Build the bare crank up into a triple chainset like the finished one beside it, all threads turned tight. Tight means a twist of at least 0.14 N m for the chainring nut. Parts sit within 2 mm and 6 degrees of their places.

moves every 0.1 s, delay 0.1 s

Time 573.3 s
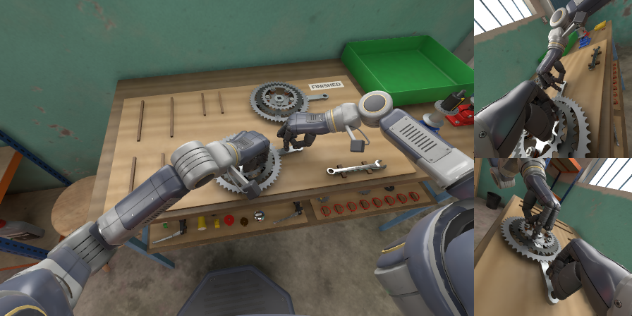C555 R534626347465594500409466525000t521544581i519538620m506544574r490540566l477539560e613586277 L515621330529594518437533429000t521455580i517446626m506456574r490460567l478461560e420618275

L484500510i500504499e490497498
L488500519i500504499e492493507
L501501516i500502499e500493512
Ri499504502 L512501510i500499500e506495513
L515499500
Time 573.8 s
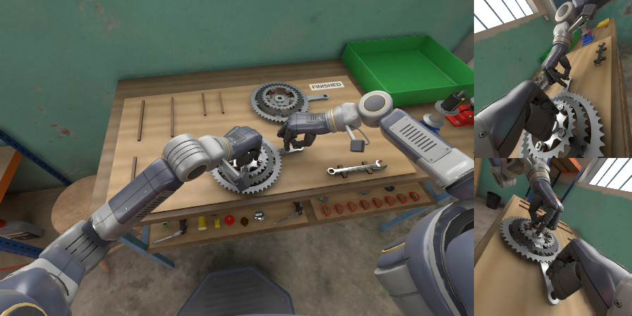C555 R534626347465594500409467525000t521544581i519537619m506544574r490540566l477539560e614586277 L512621335529594518438533429000t521455580i518456623m506456574r490460567l478461560e418617275

Ri499506503 L515499490i499497501
L508500483i500499500
Ri498506503 L497500482i500503499
L487500489i501505499
L482500498i501505499
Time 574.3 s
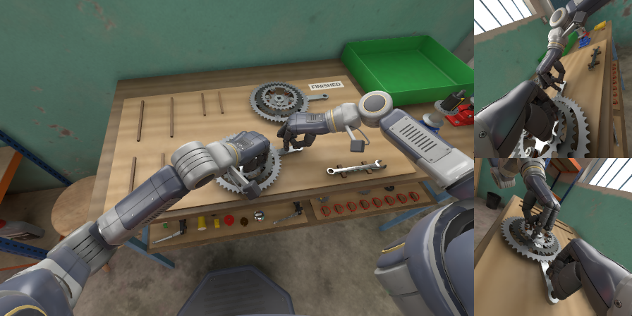C555 R534626347465594500409466525000t521544581i519539620m506544574r490540566l477539560e613586277 L515621330529594518437533429000t521455580i517448625m506456574r490460567l478461560e420618275

L483500510i500503499
Ri499504502 L490501516i500501499
L496501511i500499500
Li500499500
Ri498506503 Li500501500
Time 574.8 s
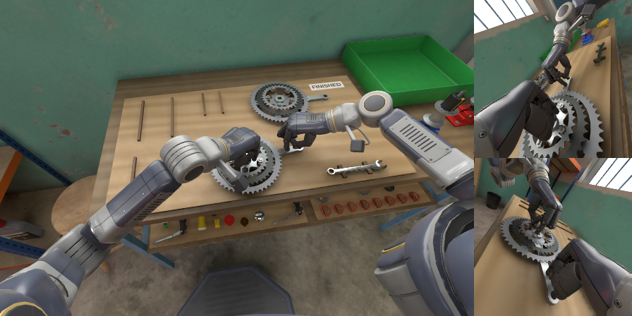C555 R534626347465594500409466525000t521544581i519537620m506544574r490540566l477539560e614586277 L510621334529594518438533429000t521455580i517453624m506456574r490460567l478461560e418618274

Ri498506503
Ri498507503
Li500499501
L504500502
L511500506
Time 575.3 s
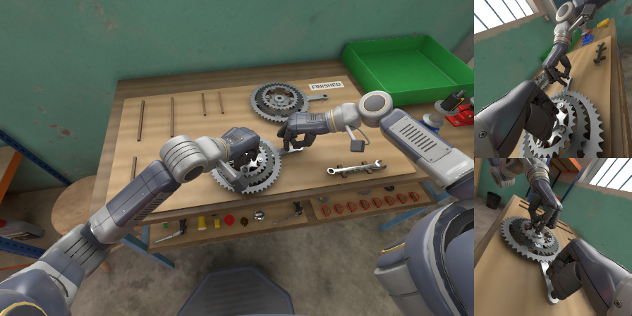C555 R534626347465594500409467525000t521544581i519538620m506544574r490540566l477539560e614586277 L510621334529594518438533429000t521455580i517453624m506456574r490460567l478461560e418618274

L514500504
L515500495e507498507
L511500486i499498501e504502500
L503499480
Ri498506503 L492500484
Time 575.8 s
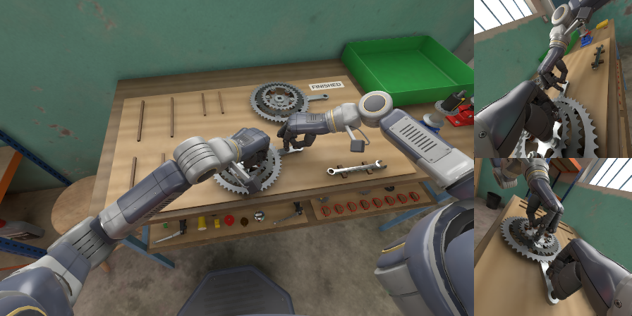C555 R534626347465594499409466525000t521544581i519538619m506544574r490540566l477539560e613586277 L516621332529594518438533429000t521455580i516448626m506456574r490460567l478461560e421617277

L484500494i500503499
L482500505i500503499
Ri499504502 L486500515i500503499
Ri499504502 L497500517i500501500
Ri499504502 L509501513
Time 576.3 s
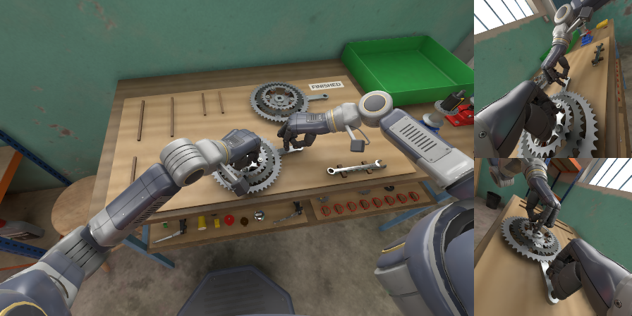C555 R534626347465594500409466525000t521544581i519538619m506544574r490540566l477539560e614586277 L511621333529594518438533429000t521455580i517453624m506456574r490460567l478461560e418618273

L515500505i500499500
L515500494i500499500
L510500486
L502500481
Ri499504502 L491500484e494505487
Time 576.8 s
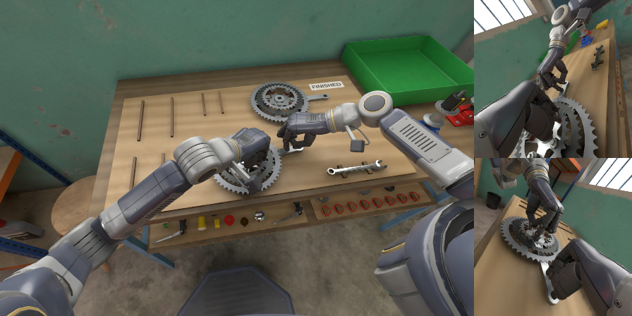C555 R534626347465594500409466525000t521544581i519538619m506544574r490540566l477539560e613586277 L516621332529594518438533429000t521455580i517450625m506456574r490460567l478461560e421617277

L482500494
L483500505i499500500
Ri499502502 L490500512i500499500
Ri499502502 L499500515
L510500512
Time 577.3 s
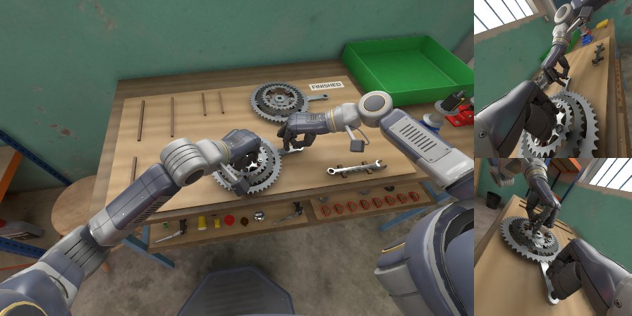C555 R534626347465594500409466525000t521544581i519537619m506544574r490540566l477539560e614586277 L510621334529594518438533429000t521456580i518454624m506456574r490460567l478461560e418618273

L515499505
L515500495
L511500485
Ri499504502 L503500480i499498501
Ri499505502 L492500484i499500500
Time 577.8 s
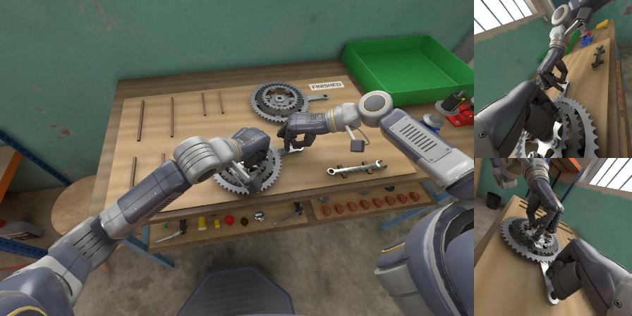C555 R534626347465594499409466525000t521544581i519537620m506544574r490540566l477539560e613586277 L516621332529594518438533429000t521456580i517450625m506456574r490460567l478461560e421617277

Ri499505502 L483500493
Ri499505502 L482500504i499500500e489499493
L486500515i500501500e491494503
L498501516e498493510
L510501512e504494514
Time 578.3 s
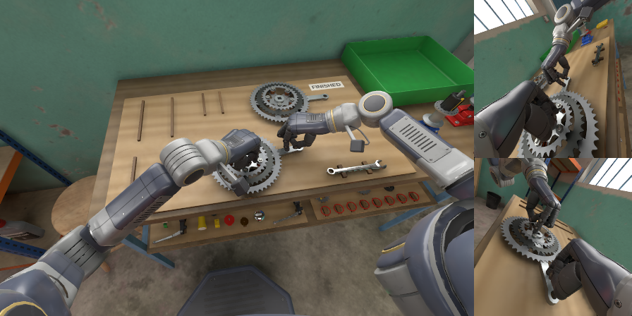C555 R534626347465594500409466525000t521544581i519538619m506544574r490540566l477539560e614586277 L510621334529594518438533429000t521455580i517452624m506456574r490460567l478461560e418618273

L515500505
L515499495
L509500487
L501500482
L495500485
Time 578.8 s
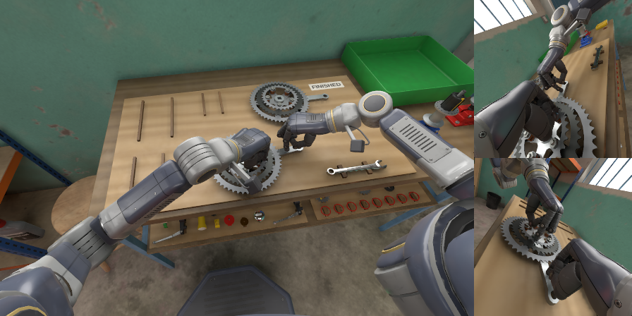C555 R534626347465594500409466525000t521544581i519538620m506544574r490540566l477539560e613586277 L516621332529594518438533429000t521455580i517448626m506456574r490460567l478461560e421617277

hold
Li500503499
Ri499504502 Li500501500
hold
L500497500
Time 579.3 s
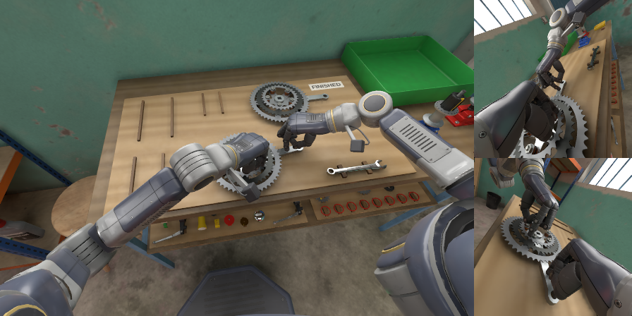C555 R534626347465594500409466525000t521544581i519538620m506544574r490540566l477539560e613586277 L515621330529594518438533429000t521455580i517453624m506456574r490460567l478461560e420619274

L500492499i500499500
L500490499499494502500
Ri499504502 L501491500497484505500
L502493501494474507500
L501493504492465508500e542482538
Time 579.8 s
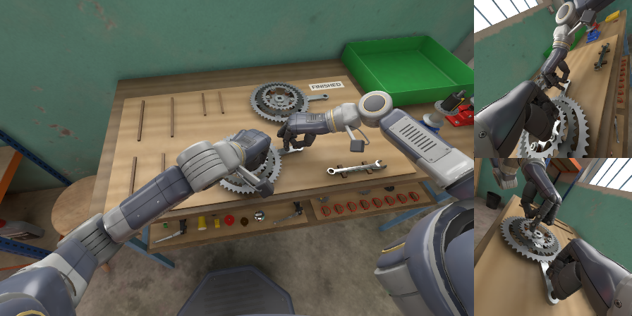C555 R534626347465594500409467525000t521544581i519538619m506544574r490540566l477539560e614586277 L515617330521596519449527419000t521456580i518454624m506456574r490460567l478461560e424617279

Ri499503502 L501493506491462508500e547477538
L500495506491466506500e544479528
L500498505492474504500
L499500504495481503500
L499501502497488502500
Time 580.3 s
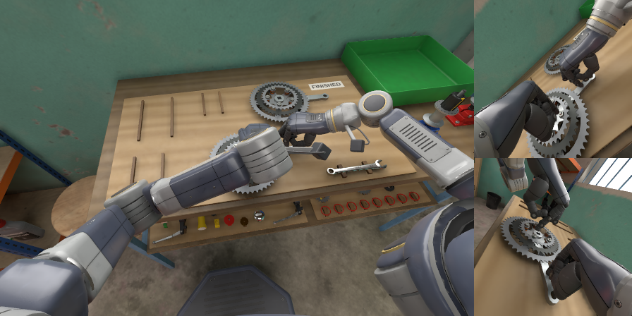C555 R534626347465594500409466525000t521544581i519538620m506544574r490540566l477539560e613586277 L515615332501600510502510400000t521456580i518454624m506456574r490460567l478461560e446607295

L499502501498494501500
L499501501499497500500
hold
L500500500
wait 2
Ri499504502 Lt500500502i499495501
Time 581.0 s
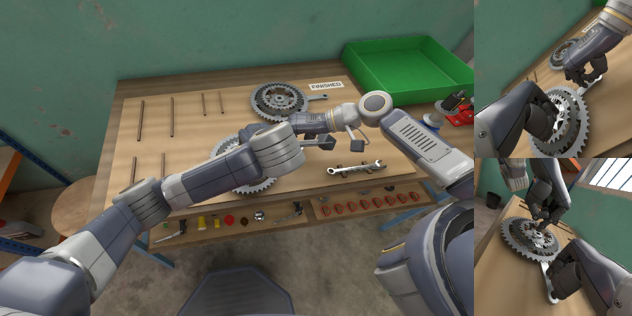C555 R534626347465594500409466525000t521544581i519538620m506544574r490540566l477539560e613586277 L514615333499600507511507401000t521456580i518454624m506456574r490460567l478461560e450606296

Lt500501516i498481505
Lt497518538i497460505
Lt495546542i497449501l501500500
Lt495552527i499456496
hold
Lt499520498
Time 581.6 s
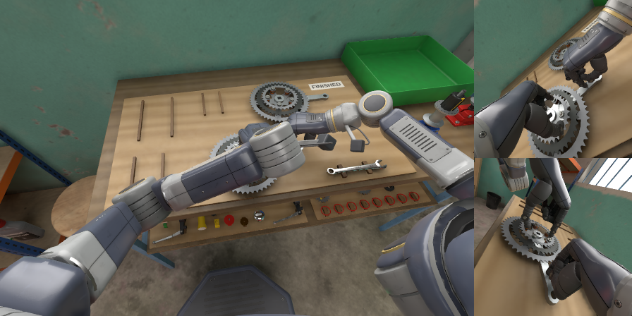C555 R534626347465594500409466525000t521544581i519538620m506544574r490540566l477539560e613586277 L514615333499600507511507401046t516493625i515406627m506456574r490460567l478461560e450606296

hold
hold
hold
L499501500t500492501i500508501
L499502500t500484501i500512501
L500503499t500484499i500512501
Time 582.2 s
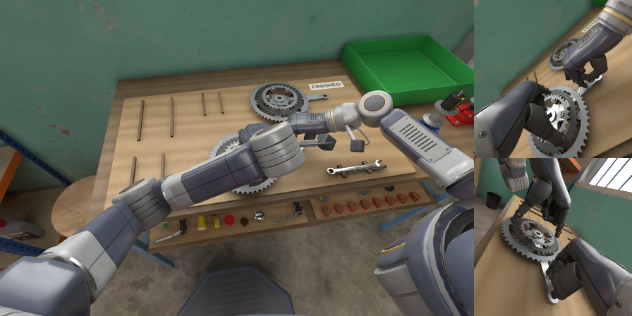C555 R534626347465594500409466525000t521544581i519538620m506544574r490540566l477539560e613586277 L514616333499600507511507401069t515511623i515397624m506456574r490460567l478461560e450606296

L500504499t500487494i500507499
L499505500t500488487i500509490
L499506500t501490485i501511485
L500506500t501490488i501511483
L500505500t501488494i501509490
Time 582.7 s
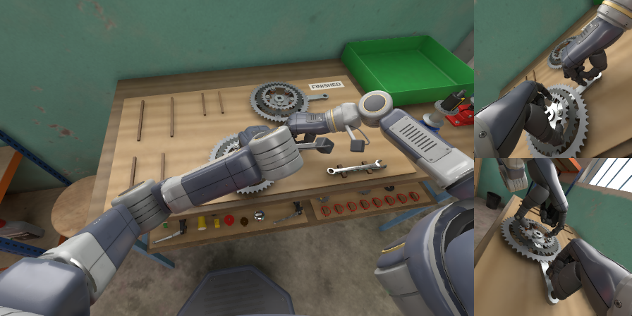C555 R534626347465594500409466525000t521544581i519538620m506544574r490540566l477539560e613586277 L514618333499600507511507401035t516487613i515417618m506456574r490460567l478461560e450607294

L499505500t501490497i501510496
L499505500t500494499i501510499
Ri499504502 Lt501494500i501505500
Lt501495500i501505500
Lt499504499i500502499r500500499
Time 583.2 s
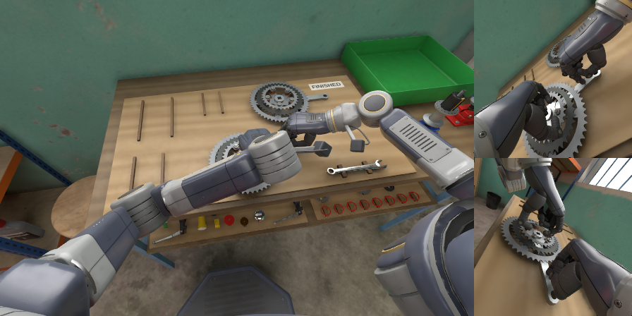C555 R534626347465594500409466525000t521544581i519538620m506544574r490540566l477539560e613586277 L514620333499600507511507401016t517475607i517431608m506456574r490460567l478461560e449608293

Lt500501498i501507498m501500498r500499498l501500498
Lt500499500i500502500m501500500r500499500l501500500
Lt501498501m500500501
Lt501498501r500500501l500500501
L500499499t500497499i500504499m500500499r500500499l500500499
